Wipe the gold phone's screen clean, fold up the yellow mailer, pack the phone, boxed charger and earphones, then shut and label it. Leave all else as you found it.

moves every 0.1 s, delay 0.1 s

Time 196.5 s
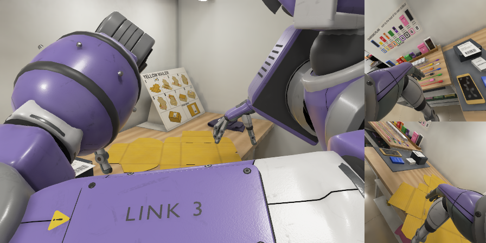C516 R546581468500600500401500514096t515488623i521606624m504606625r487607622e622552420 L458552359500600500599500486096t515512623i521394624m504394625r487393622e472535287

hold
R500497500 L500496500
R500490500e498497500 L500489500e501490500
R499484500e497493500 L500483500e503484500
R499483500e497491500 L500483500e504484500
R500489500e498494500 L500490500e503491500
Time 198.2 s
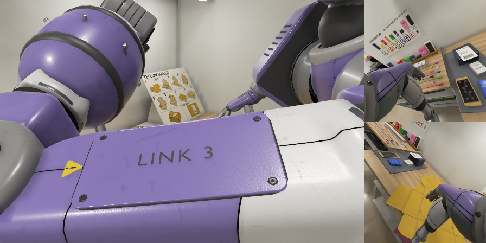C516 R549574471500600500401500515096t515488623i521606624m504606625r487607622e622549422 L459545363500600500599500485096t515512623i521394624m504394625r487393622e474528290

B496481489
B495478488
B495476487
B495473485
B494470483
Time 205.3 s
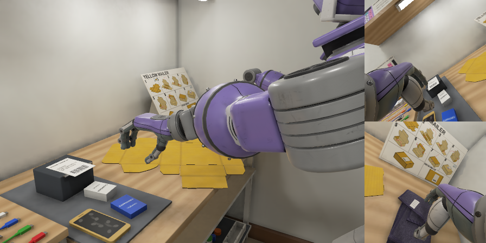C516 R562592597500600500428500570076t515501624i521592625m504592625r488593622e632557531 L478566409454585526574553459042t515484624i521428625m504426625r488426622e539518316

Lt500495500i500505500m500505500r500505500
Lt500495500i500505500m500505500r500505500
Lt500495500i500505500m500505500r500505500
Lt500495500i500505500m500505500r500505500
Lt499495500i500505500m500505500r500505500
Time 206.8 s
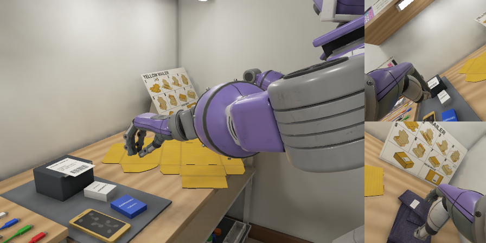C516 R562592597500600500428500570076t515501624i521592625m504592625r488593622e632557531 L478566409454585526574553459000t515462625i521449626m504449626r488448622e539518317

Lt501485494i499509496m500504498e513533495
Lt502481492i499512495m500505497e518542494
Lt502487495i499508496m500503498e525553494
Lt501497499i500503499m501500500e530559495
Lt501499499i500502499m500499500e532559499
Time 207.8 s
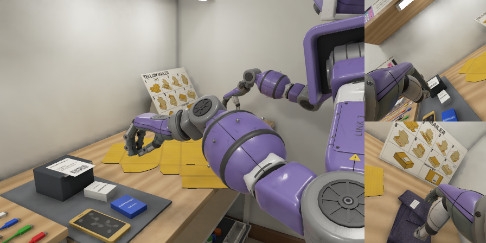C516 R562592598500600500429500570076t515501624i521592625m504592625r488593622e632556531 L478565409454585526574553459000t515459623i521449625m504450625r488449622e552553321

R500500500
hold
hold
R500508500
R500516500
R500520500
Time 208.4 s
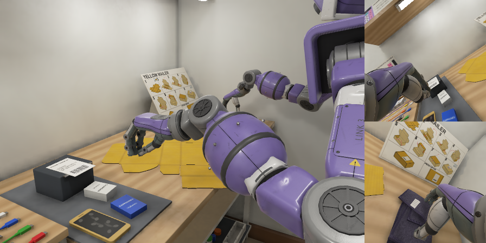C516 R562594597500600500428500570076t515501624i521592625m504592625r488593622e632557530 L478566409454585526574553459000t515459623i521449625m504451625r488449622e552554321

R500519501
R500519500
R500519500
R500511500
hold
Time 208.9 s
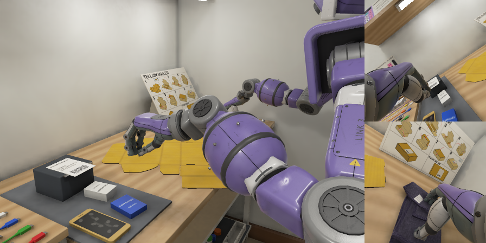C516 R562603598500600500428500570075t515501624i521592625m504592625r488593622e631560528 L478566409454585526574553459000t515459623i521449625m504451625r488449622e552554321

hold
hold
Rt500506500i500494500m500495500r500495500
hold
Rt500506500i500494500m500495500r500495500
R501504499t500505500i500494500m500495500r500495500
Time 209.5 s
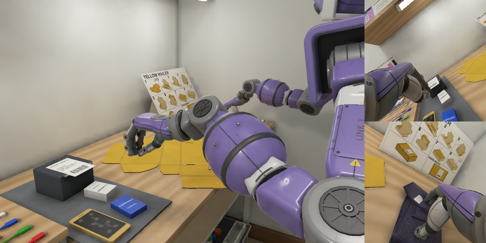C516 R562604598499600501428499570069t515506624i521589625m504589625r488590622e631560528 L478566409454585526574553459000t515459623i521449625m504451625r488449622e552554321

Rt500505500i500494500m500495500r500495500
Rt500505500i500494500m500495500r500495500
Rt500505500i500494500m500495500r500495500
Rt500504500i500494500r500495500
Rt500504500i500494500m500496500r500495500
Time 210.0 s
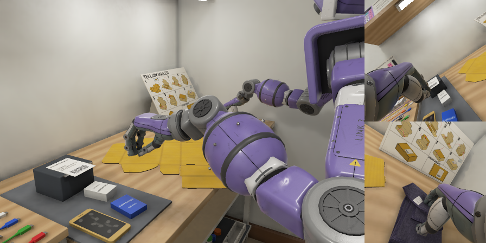C516 R562604598499600501428499570056t515512624i521584625m504584625r488583622e631560528 L478566409454585526574553459000t515459623i521449625m504451625r488449622e552554321

Rt500504500m500496501r500495500
Rt500504500i500495500m500496501r500495500 Li500503499
Ri500495500m500496500r500495500
Rt500503500m500495500r500495500
Rt500503500i500495500r500495500 Li499503499
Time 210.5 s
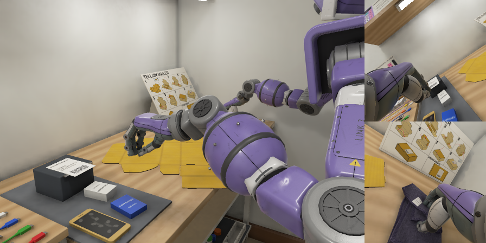C516 R562604598499600501428499570046t515518624i521579625m504579625r488577622e631560528 L478566409454585526574553459000t515459623i522449625m504451625r488449622e552554321

Rt500504500m500496500r500495500
Ri500496500m500496500r500495500
Rt500504500i500496500m500496500r500495500
Rt500504500i500496500r500494500
Ri500496500m500496501r500494500
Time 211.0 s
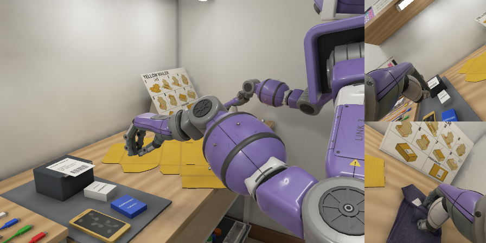C516 R562604598499600501428499570037t515522624i521575625m504573625r488571622e631560528 L478566409454585526574553459000t515459623i521449625m504451625r488449622e552554321

Rt500504500i500496500r500494500
Rt500504500i500496500m500496500r500494500
Rt500504500i500496500m500495500r500494500
Rt499504500i500496500m500495500r500494499
Rt499504500i500496500m500496500r500494499
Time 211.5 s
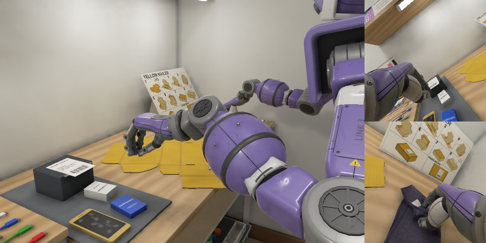C516 R562604598499600501428499570027t516527624i521570625m504568625r487562622e631560528 L478566409454585526574553459000t515459623i521449625m504451625r488449622e552554321

Rt500504500i500496500m500495500r500494500
Rt500504500i500496500r500495500
Rt500505500i500496500m500496500r500495500
Rt500505500i500496500m500496500r500494499
Rt500505500i500496500m500496500r500494500
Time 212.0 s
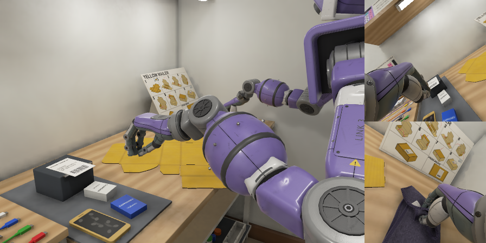C516 R562603598499600501428499570016t515533625i521565625m504563625r487555622e631560528 L478566409454585526574553459000t515459623i521449625m504451625r488449622e552554321

Rt500506499i500495500m500496500r500494500
Rt500506499i501495500m500496500
Rt500506500i501495500m500495500
Ri500494500m500495500
Rt500503500i500493500m500494500
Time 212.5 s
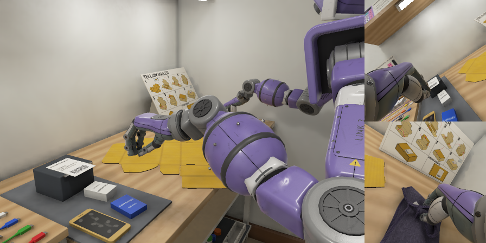C516 R562603598499600501428499570007t515537625i521560626m504558626r487549622e631560528 L478566409454585526574553459000t515459623i521449625m504451625r488449622e552554321

Rt500502499i500492499m500499499
Rt502519494i500489496m500494497r500502499
Rt504535485i499482492m501490495r500501499
Rt506546475i498476487m501486493
hold
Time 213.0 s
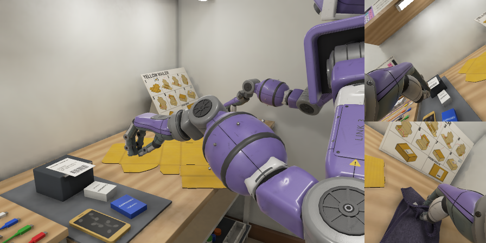C516 R562603598499600501429499570003t515539625i522557626m504557625r487549621e631560528 L478566409454585526574553459000t515459623i521449625m504451625r488449622e552554321

hold
R501485499i498475488
R501465499
R500453500
R500454500t506541476
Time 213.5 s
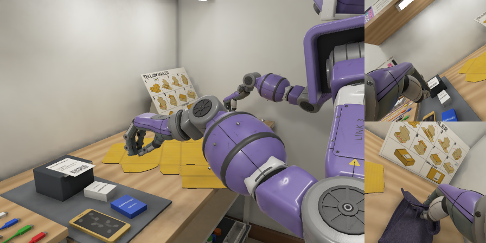C516 R562594598500600500428500570001t515541625i521558626m504557625r487549621e632558530 L478566409454585526574553459000t515459623i521449625m504451625r488449622e552554321

R499453499
R498455495 L500500500
R494461483500499501500
R489469472501498502500 Li500502499
R485480462502495503500
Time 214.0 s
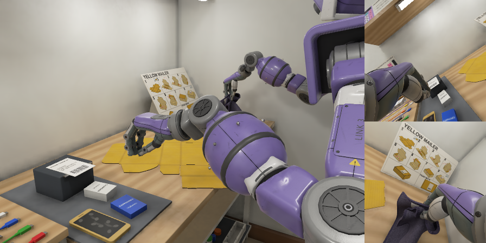C516 R560570593499600501428499569001t515541625i521558626m504557625r487549621e632551534 L478565409454585526574553459000t515459623i521449625m504451625r488449622e552554321

R482490455503493505500
R481495452502493505500
R481496451502493505500e500517490
R481497451502493504500
R481496453502494504500
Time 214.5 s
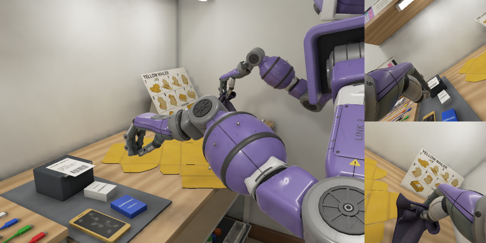C516 R550565568490599506421488560001t515541625i521558626m504557625r487549621e635557530 L478566409454585526574553459000t515459623i521449625m504451625r488449622e552554321

R481496453502494504500
R481496452502494505500
R482496452503494505500
R482496452503494504500
R481496453502494504500 Li500503499
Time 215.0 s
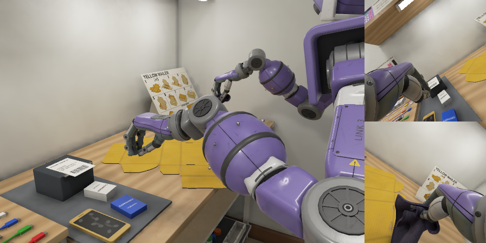C516 R540563542481598510416478550001t516542625i521558626m504557625r487549621e631564525 L478565409454585526574553459000t515459623i521449625m504451625r488449622e552554321

R481496452502493504500
R481496451502493504500
R481496453502494505500 Li499503499
R481496453502494505500
R483496455503494504500
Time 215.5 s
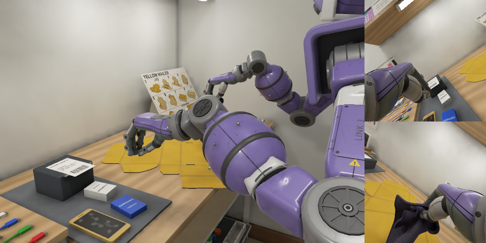C516 R529560515471595512413469539001t516542625i521558626m504556625r487549621e621569519 L478565409454585526574553459000t515459623i521449625m504451625r488449622e552554321

R490497473502496502500
R496499490
Li500503499
hold
hold
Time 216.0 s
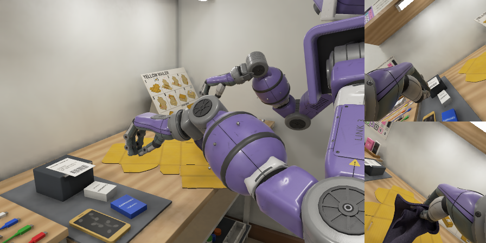C516 R526559506468594512412466534000t516542625i521558626m504556625r487549621e614572515 L478565409454585526574553459000t515459623i521449625m504451625r488449622e552554321

hold
B500501500
B501503500
R500500500 B502507500
B503512500
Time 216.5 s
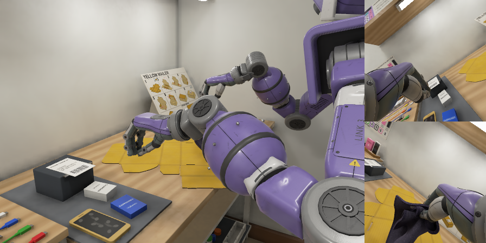C516 R525559505468594512412466534000t516542625i521558626m504556625r487549621e614572515 L477565409454585526574553459000t515459623i521449625m504451625r488449622e552554321

B504516500
B505520500
B505524499
B506528499
B507530500
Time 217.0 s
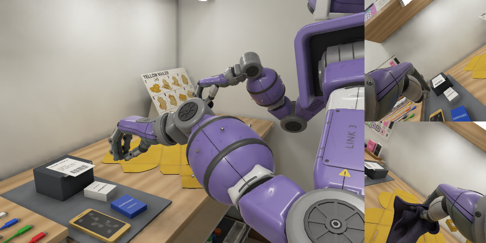C516 R518559497468594512412466534000t516542625i521558626m504556625r487549621e607572508 L470565401454585526574553459000t515459623i521449625m504451625r488449622e545554313

B508532500
B508534499
B508536499
B509536500
B509537500
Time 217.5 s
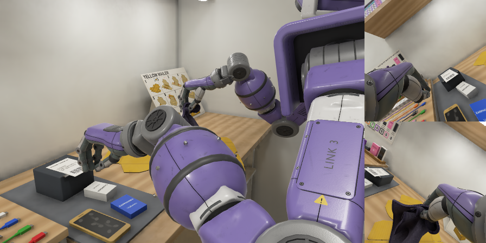C516 R505559483468594512412466534000t516542625i521558626m504556625r487549621e595572494 L457566387454585526574553459000t515459623i521449625m504451625r488449622e532554300

B509538499
B508537499
B508535499
B508533500
B508531500
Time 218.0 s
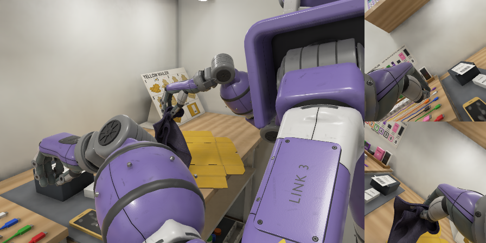C516 R491559468468594512412466534000t516542625i521558626m504556625r487549621e581572479 L443566372454585526574553458000t515459623i521449625m504451625r488449622e518554285

B507528499
B506525499
B505522500
B504518500
B503514500
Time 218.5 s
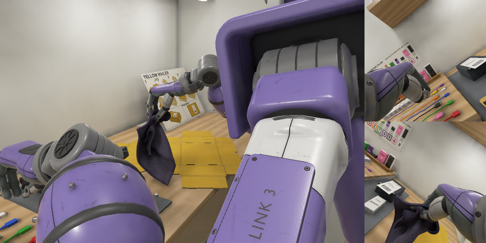C516 R481559458468594512412466534000t516542625i521558626m504556625r487549621e571572468 L433566362454585526574553458000t515459623i521449625m504451625r488449622e507554274

B502509500
B501505500
hold
hold
hold
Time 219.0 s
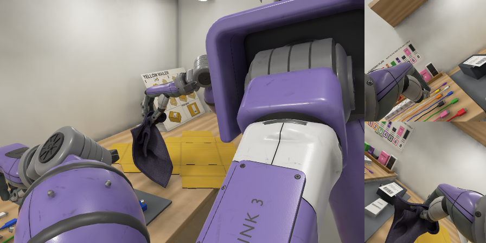C516 R479559455468594512412466534000t516542625i521558626m504556625r487549621e568572464 L431566359454585526574553458000t515459623i521449625m504451625r488449622e504554270

hold
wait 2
R493502479500499500500
R486503457500498500500
R482503448500497500500
R482504449500497500500
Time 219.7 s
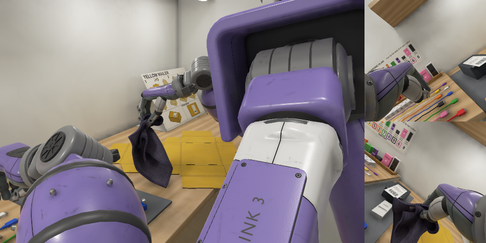C516 R476560446468594512412466533000t516542625i521558626m504556625r487549621e562573460 L431565359454585526574553458000t515459623i521449625m504451625r488449622e504554270

R483504450500497500500
R484504450500497500500e472500476
R483503450500497500500m501487494e472493484
R483504450500497500500e473492482
R483505449500496500500e475496474
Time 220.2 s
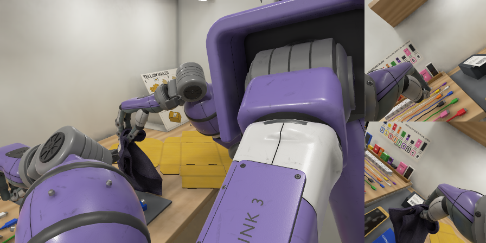C516 R467562418468594511410466528000t516542625i521558626m504556625r487549621e546574447 L431565359454585526574553458000t515459623i521449625m504451625r488449622e504554270

R482507452499496501500e480499471
R478516460499497501500e487501475
R475528470
R475538485500499500500
R475544497
